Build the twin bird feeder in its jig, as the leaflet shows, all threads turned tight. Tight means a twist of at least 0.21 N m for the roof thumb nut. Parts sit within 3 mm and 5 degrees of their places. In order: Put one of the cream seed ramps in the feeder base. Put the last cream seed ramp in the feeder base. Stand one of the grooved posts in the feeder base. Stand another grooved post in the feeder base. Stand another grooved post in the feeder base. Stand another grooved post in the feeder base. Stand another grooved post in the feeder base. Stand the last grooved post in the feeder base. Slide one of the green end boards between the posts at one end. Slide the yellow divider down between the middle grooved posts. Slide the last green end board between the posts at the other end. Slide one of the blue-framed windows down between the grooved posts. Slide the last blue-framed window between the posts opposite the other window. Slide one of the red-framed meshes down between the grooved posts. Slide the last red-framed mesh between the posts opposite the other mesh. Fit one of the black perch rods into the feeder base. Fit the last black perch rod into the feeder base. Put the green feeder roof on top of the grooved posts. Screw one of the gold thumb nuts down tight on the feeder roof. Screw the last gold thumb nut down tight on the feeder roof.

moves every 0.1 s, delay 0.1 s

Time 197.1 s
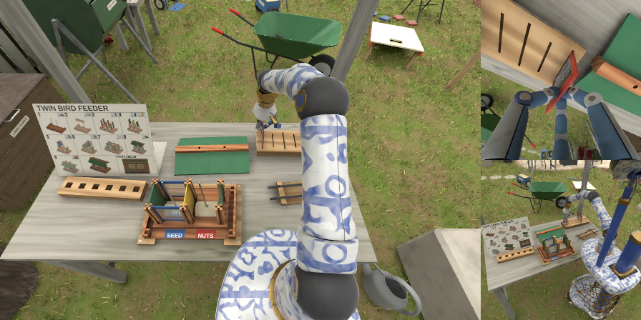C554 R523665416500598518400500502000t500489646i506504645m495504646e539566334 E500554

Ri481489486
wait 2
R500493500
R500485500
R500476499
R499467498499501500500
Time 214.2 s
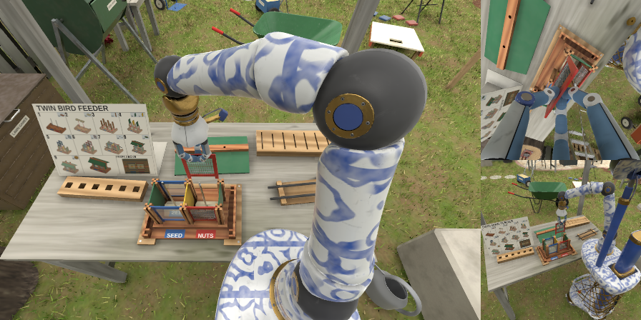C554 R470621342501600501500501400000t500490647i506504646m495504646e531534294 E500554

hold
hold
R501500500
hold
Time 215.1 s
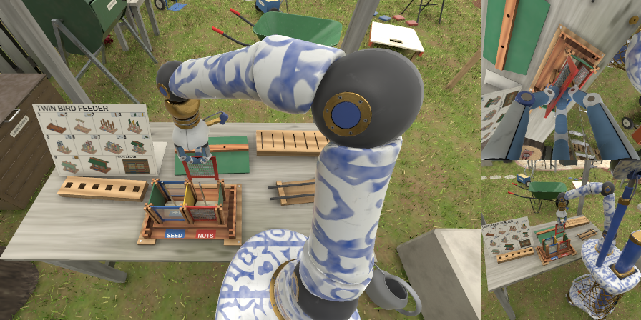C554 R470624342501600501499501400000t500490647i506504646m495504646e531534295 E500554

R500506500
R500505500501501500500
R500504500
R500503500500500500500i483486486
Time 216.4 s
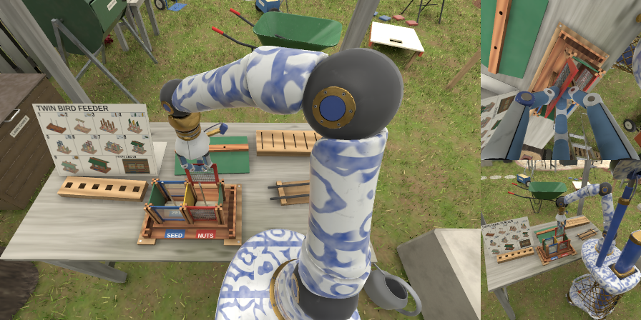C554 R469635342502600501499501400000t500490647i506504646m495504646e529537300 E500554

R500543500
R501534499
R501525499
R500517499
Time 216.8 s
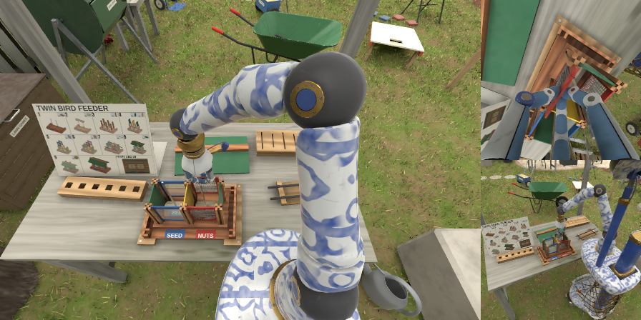C554 R470653342502600501499501400000t500490647i506504646m495504646e526542309 E500554

R500511500
R500505500
hold
hold
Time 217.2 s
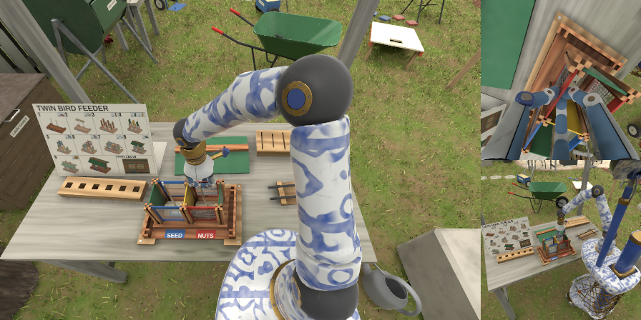C554 R470658342502600501499501400000t500490647i506504646m495504646e524544311 E500554

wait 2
Rt500509495i491492494m510494493
Rt500501500i499500500m501500500
Rt500499500i501500500m499500500
Rt500499500i501501500m499501500
R500501500t500498499i502500499m498501499
Rt500498499i502501499m498501499
Rt500496500i505502500m495502500
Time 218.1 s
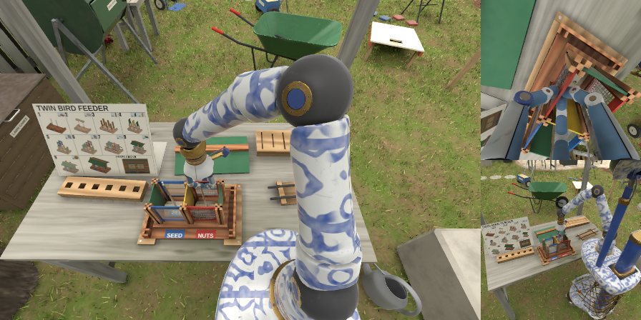C554 R470658342502600501499501400005t500487647i508505647m493506646e524544311 E500554

Ri505503501m495502501
Rt500499500i504502501
hold
Rt500501500
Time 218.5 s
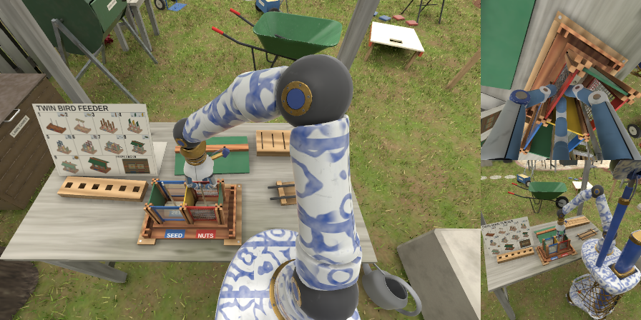C554 R470658342502600501499501400014t500484647i513508647m488508646e524544311 E500554

Rm499500500
hold
hold
hold
R500493500t500495500i505502500m495503500
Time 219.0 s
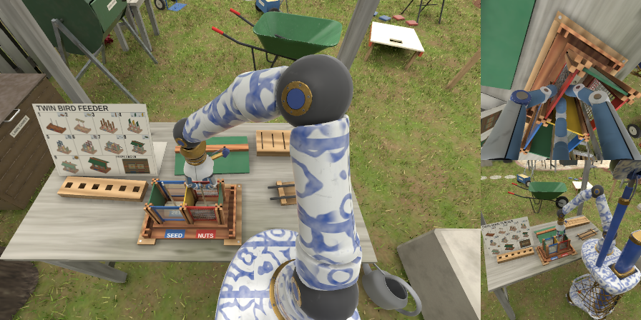C554 R470658342502600501499501400015t500484647i513508647m487508647e524544311 E500554

R500485500t500493500i507504500m493504500
R502474500500501500500
R506466501500505500500i504502500
R517472501500515500500
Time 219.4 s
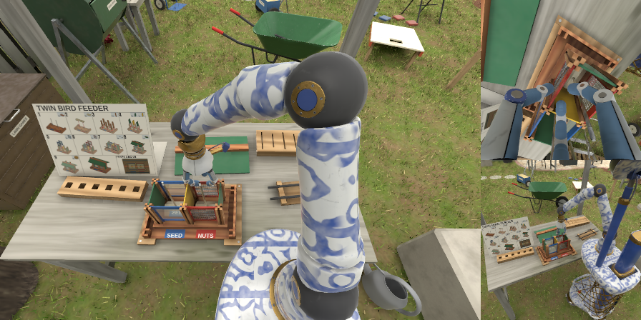C554 R470650342501600501497501400028t500478647i519511647m481511646e526541308 E500554

R529485502500525500500
R536500503500532501500
R540512503499537501500
R543517504499539500500
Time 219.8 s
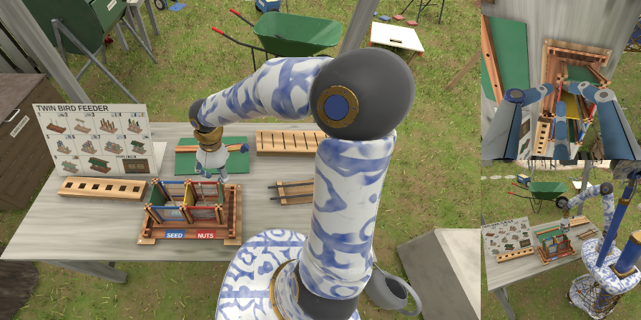C554 R483645343501600501457501410030t500477647i520511647m480512647e531536298 E500554

R545518504500539500500
R545518503500540500500
R545518503500540500500
R545519504500540500500
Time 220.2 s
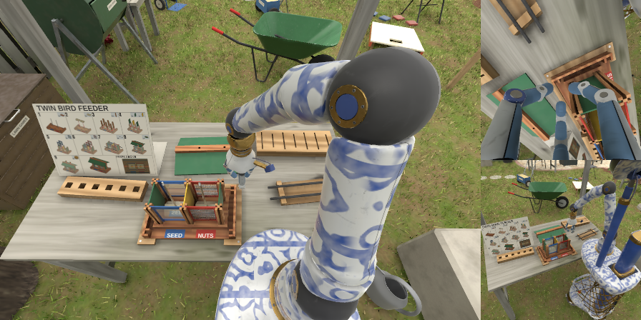C554 R503654344500600500413500451030t500477647i520511647m480512647e535534296 E500554

R544518503500540500500
R545518503500540500500
R545518503500539500500
R545518504500539499500
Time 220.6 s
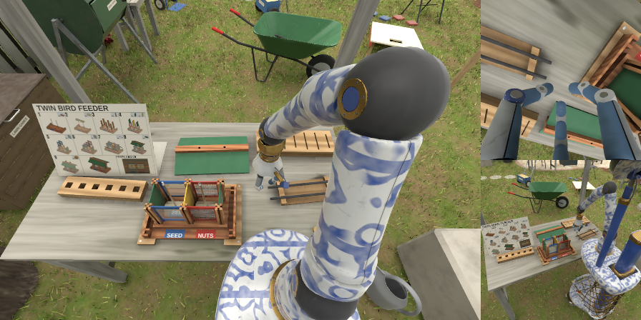C554 R523662346499600500401499512030t500477647i520511647m480512647e539535298 E500554

R544518504500540499500
R544518503501540500500
R545518503501540500500
R545518503500540499500
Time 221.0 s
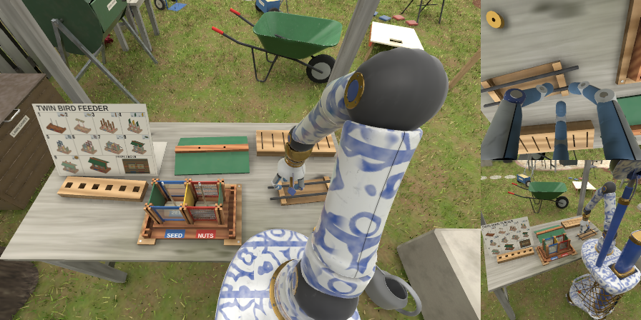C554 R543670348499600500426499567030t500477647i520511647m480512647e544538303 E500554

R543517503500538499500
R538515503500534500500
R532513502500528500500
R522509501500520499500
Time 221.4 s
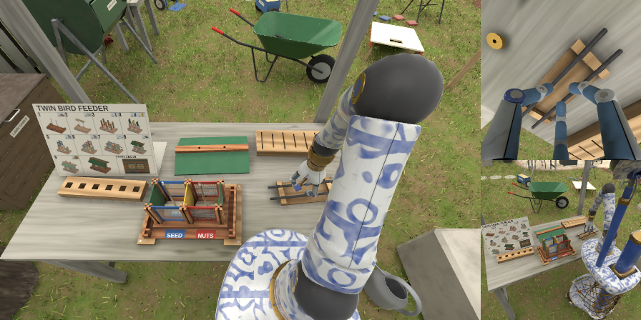C554 R561678349499600500473500596030t500477647i520511647m480512647e550543310 E500554

R513505501500512499500
R506502500500505500500
hold
hold
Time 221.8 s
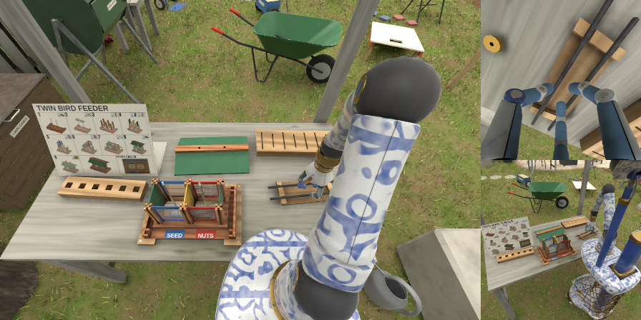C554 R566680349499600500489500599030t500477647i520511647m480512647e553546313 E500554

hold
hold
hold
hold
R499505500
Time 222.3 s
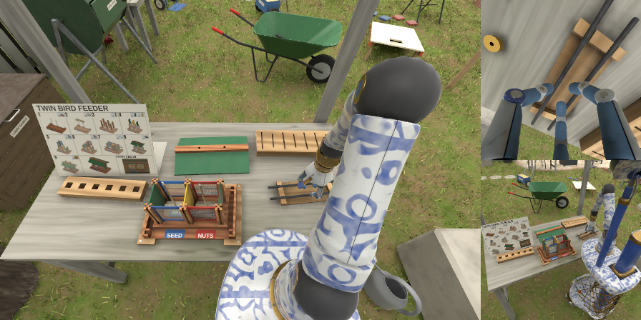C554 R566680349500600500489500599030t500477647i520511647m480512647e553546313 E500554

R499510500
R499516501
R499520500
R500517500
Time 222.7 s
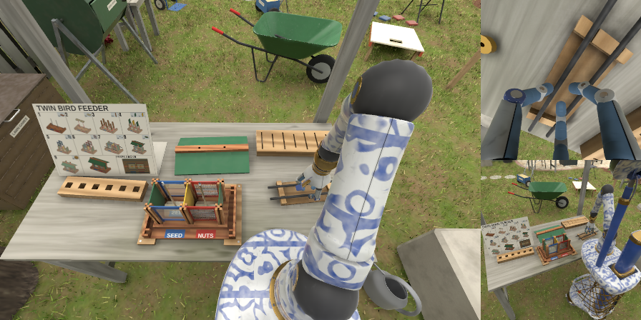C554 R565685350500600500489500599030t500477647i520511647m480512647e554548316 E500554

R500512500501500499500
R500506499
hold
R500500500
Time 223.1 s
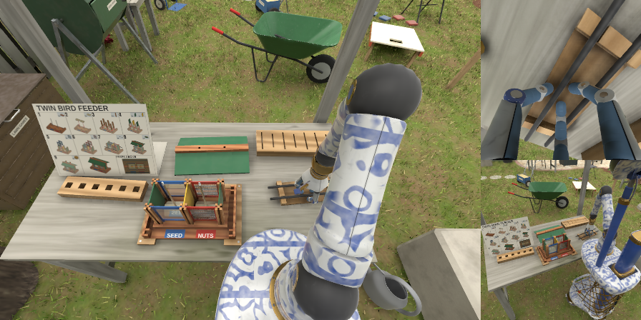C554 R565690349500600500489500599030t500477647i520511647m480512647e555552320 E500554

hold
Rt500503500i497498500m502498500
Rt500506500i495497500m504497500
hold
Rt500506500i495497500m505498500
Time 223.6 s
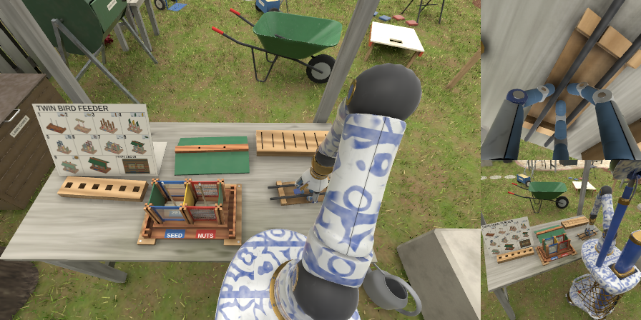C554 R565690349500600500489500599023t500481647i517510647m482510647e555552320 E500554

Rt500506500i495497500m505498500
Rt500501500i495497500m505498500
Ri499500499m505497500
Rm505496500
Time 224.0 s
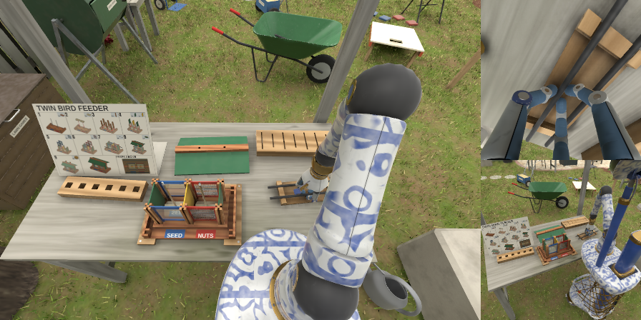C554 R565690349500600500489500599015t500484648i513508648m487508647e555552320 E500554

Rm505496499
Rm505496499
Rm506496499
Rt500504498i498499499m503497498
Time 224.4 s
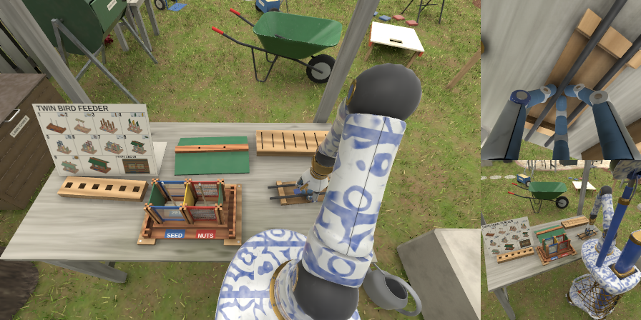C554 R565690350500600500489500599013t500483648i513508646m491506647e555552320 E500554

Rt500508496i494496497m506495495
Rm505495496
Rt500507497i496497498
Rt500506498m505495497
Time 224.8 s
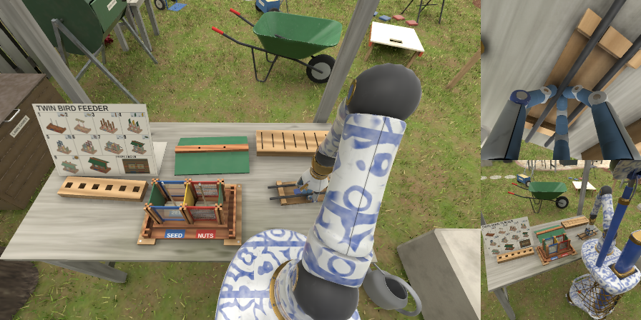C554 R565690349500600500489500599008t500484646i509506645m494506646e555552320 E500554

hold
hold
R500493500
R500485500
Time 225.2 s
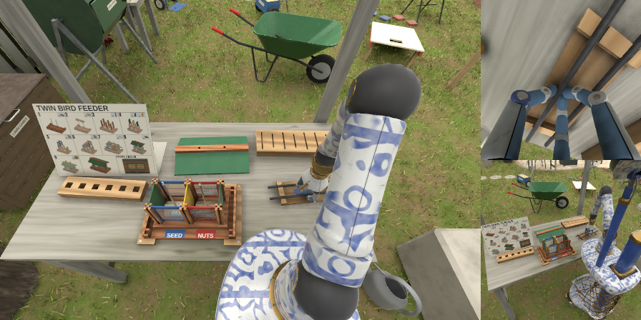C554 R565690349500600500489500599008t500484647i509506645m494506646e555552320 E500554

R498472500
R496460500499500500500
R488450500498500500500
R478446502497500501500
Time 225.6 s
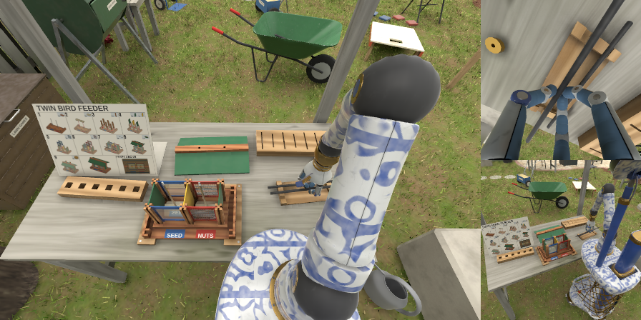C554 R564675349500600500489500599008t500484647i509506645m494506646e551544312 E500554

R466451503495501501500
R456459503494502500500m503494497
R447470504492502500500
R441480504491502500500
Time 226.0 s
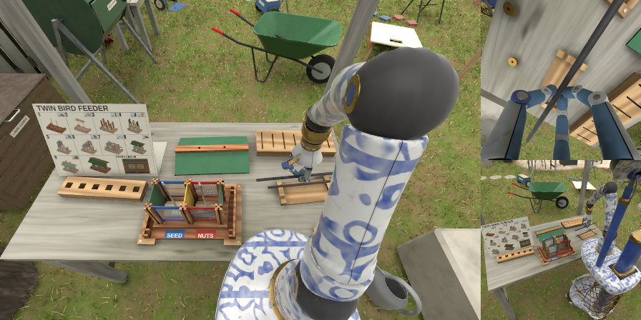C554 R548655350500600493491507599008t500484647i509506645m494506646e541535298 E500554

R438488505491502500500
R436493505492502500500
R436496504492502500500
R436496504491502501500
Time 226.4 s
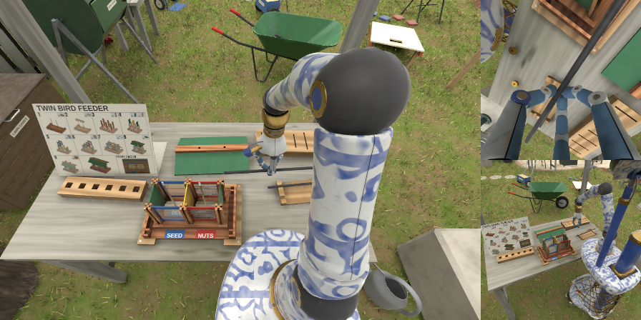C554 R520650352501598480494520598008t500484647i509506645m494506646e532537301 E500554

R437496504491502501500
R438496504492502500500
R437497504492502500500
R437500504492502500500
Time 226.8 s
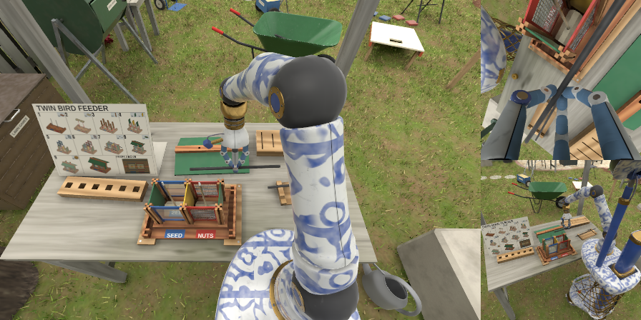C554 R492648353501594467497533594008t500484647i509506645m494506646e522544310 E500554

R438508504492502500500t500507497i499497499
R442519504493502500500
R451534503494502500500
R462545502495501501500
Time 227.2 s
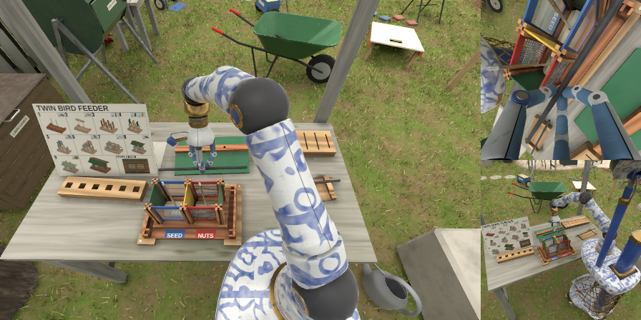C554 R466653354502590456500544590008t500484647i509506645m494506646e508558320 E500554

R476550502497501501500
R488548502
R496538501
R499527501m502494498
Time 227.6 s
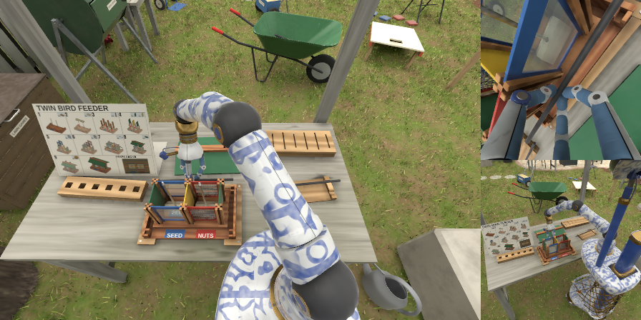C554 R456674354501588452501548588008t500484647i509506645m494506646e499577328 E500554

R500518500
R501512500
R501506500
hold
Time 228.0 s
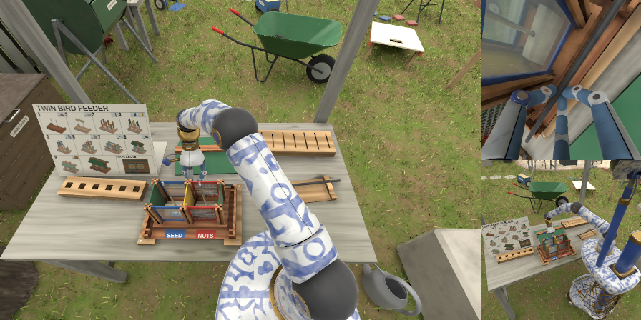C554 R456681354501588452501548588008t500484647i509506645m494506646e498582330 E500554

hold
hold
R500500500i500498500
hold
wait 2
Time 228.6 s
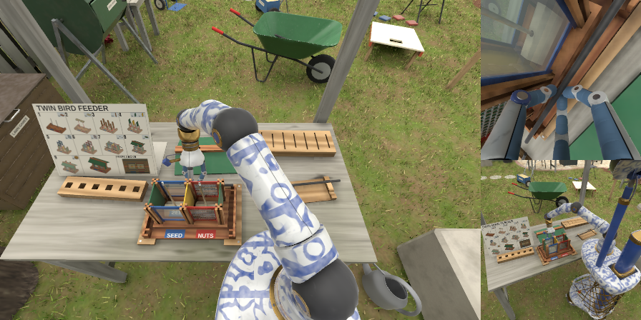C554 R456682355501588453501547588008t500484647i510506645m494506646e497582330 E500554

R500501501499500501500
R500502501
R500503501500501501500
R500503501500501501500
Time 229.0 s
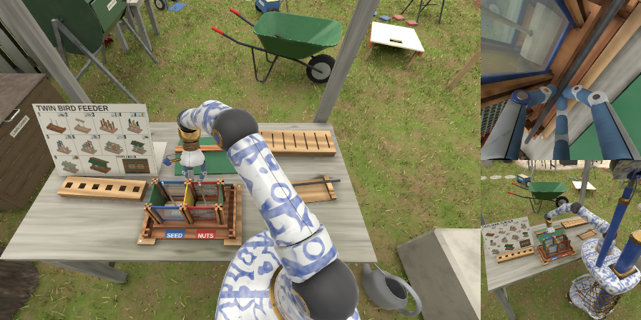C554 R456682355500588452501548588008t500484647i510506645m494506646e498583331 E500554

R500502500
hold
hold
hold
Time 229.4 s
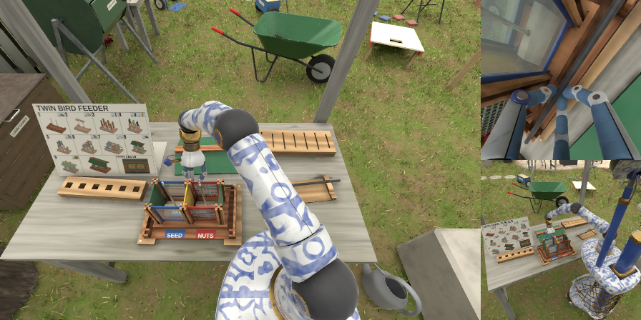C554 R456683355499588452501548588008t500484647i510506645m494506646e498583331 E500554

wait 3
R501500500500500501500
R501500500500501502500
R501501500
R500504500
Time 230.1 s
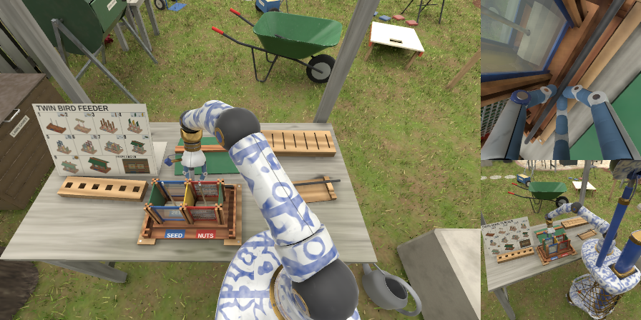C554 R456683355497588452501548588008t500484647i510506645m494506646e499583331 E500554

R500506500
R500506500
R500507500
R500507499
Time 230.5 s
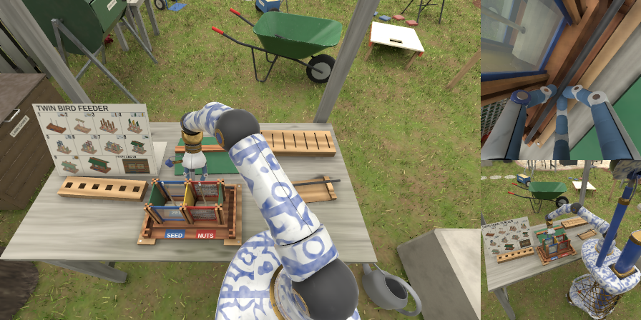C554 R456686355497588452501548588008t500484647i510506645m494506646e499584332 E500554

R500504500
R500501500
hold
hold
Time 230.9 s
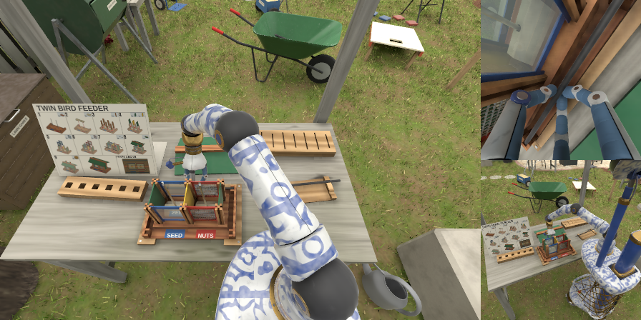C554 R456687355497588452501548588008t500484647i510506645m494506646e498586332 E500554

hold
Rt500504498i500499500m501497499
Rt500499500i499500500m501500500
Ri501500500m499500500
Rt500499500i502501500m498501500
Rt500498500i503501500m497501500
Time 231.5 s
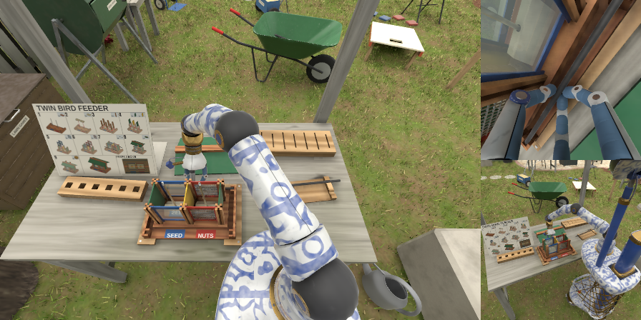C554 R456687355497588452501548588010t500483647i510507645m494507646e498586332 E500554

Rt500497500i503502500m497501500
Rt500496500i503502500m496501500
Rt500499500m493503500
Rt500501499i503501501
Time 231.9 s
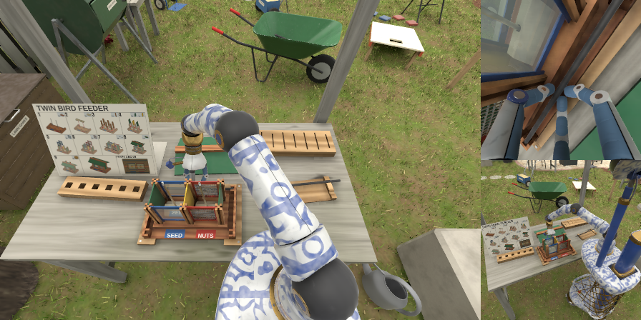C554 R456687355497588452501548588016t500480647i513508645m491508646e498586332 E500554

Rm495502500
Rm497500500
Ri502500501
hold
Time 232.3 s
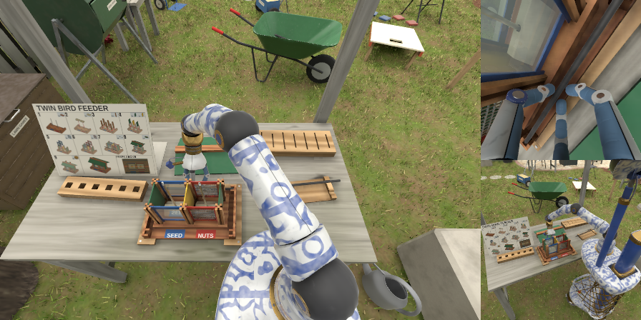C554 R456687355497588452501548588022t500481646i516509646m484509646e498586332 E500554

hold
R500494503
R501487507
R501476512
R501466515
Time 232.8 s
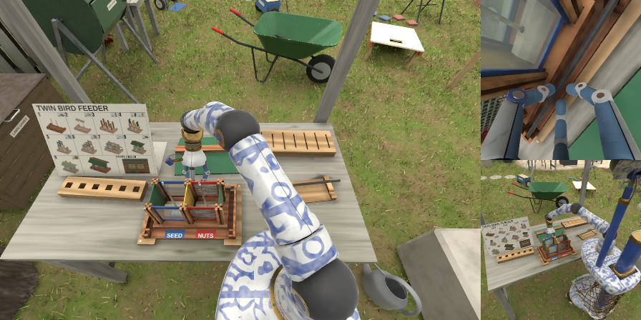C554 R456683357497588452501548588022t500481646i516509647m484509646e499585332 E500554

R501455511
R501448504
R500441501
R500437500
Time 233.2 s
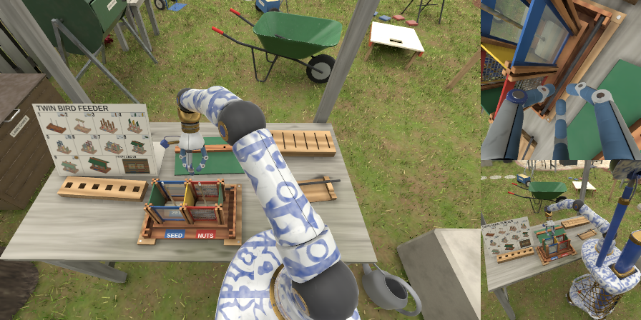C554 R456662361497588452501548588022t500481646i516509647m484509646e501577330 E500554

R500436500499500500500
R500437499
R500444499
R500453500
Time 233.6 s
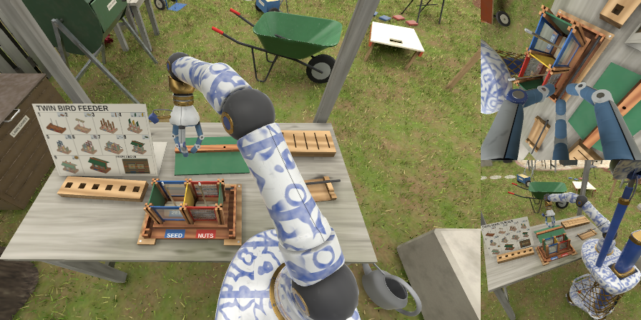C554 R456634361496588452501548588022t500481646i516509647m484509646e504567325 E500554

R500467500
R500480500
R500491500
hold
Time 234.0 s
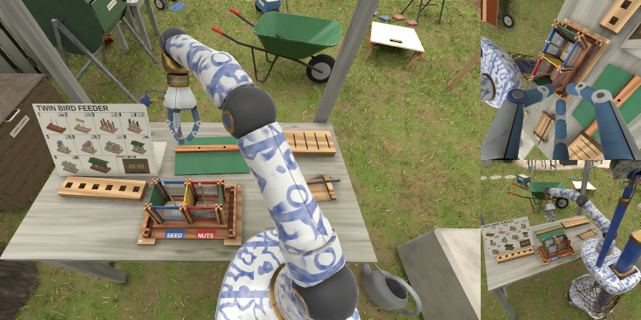C554 R456621361497588452501548588022t500481646i516509647m484509646e504564324 E500554

hold
B499500500
B493497500
B481492499
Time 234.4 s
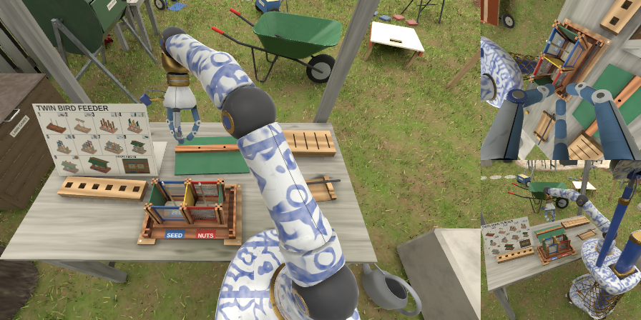C554 R456622361497587452501549587022t500481646i516509647m484509646e504565324 E500554

B468487499
B457484499
B450481499
B447479499
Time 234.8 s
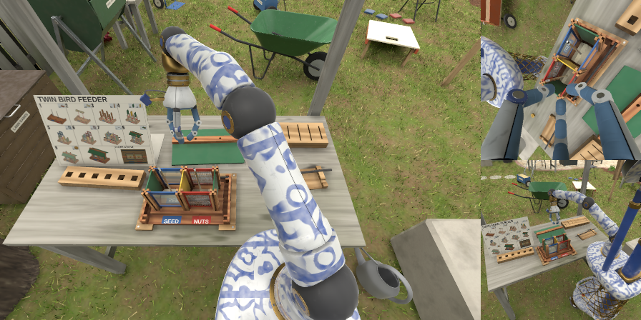C554 R456622361497587451501549587022t500481646i516509647m484509646e503565327 E500554

B447479499
B451481498
B458484498
B468488499
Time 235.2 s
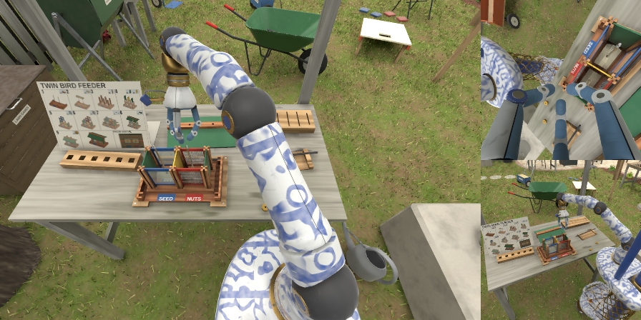C554 R456621361497588452501548588022t500481646i516509647m484509646e503565327 E500554

B481492500
hold
hold
hold
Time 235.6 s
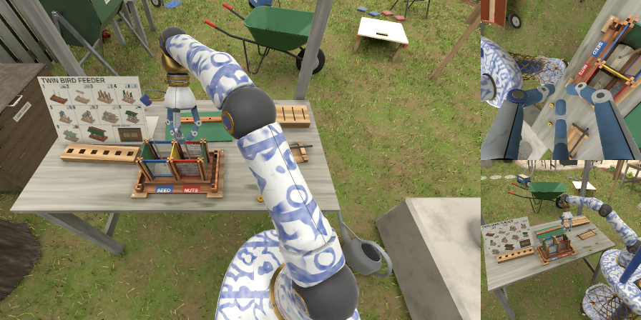C554 R456621361497588452501548588022t500481646i516509647m484509646e504565324 E500554

hold
hold
hold
hold
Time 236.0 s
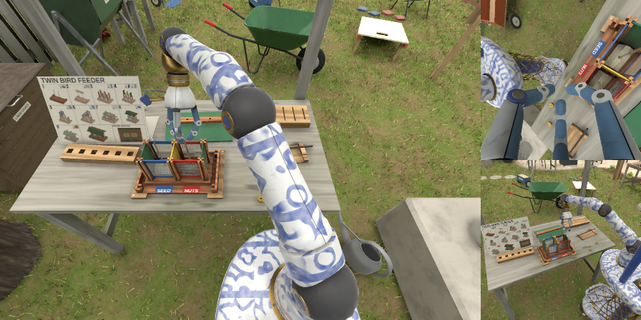C554 R456622361497587452501548587022t500481646i516509647m484509646e504565324 E500554

hold
R506503503501500500500t500496500i504503500m496502500
R512508506502499500500
R523514511504499500500t500497500i503502500
R533521517506499500500
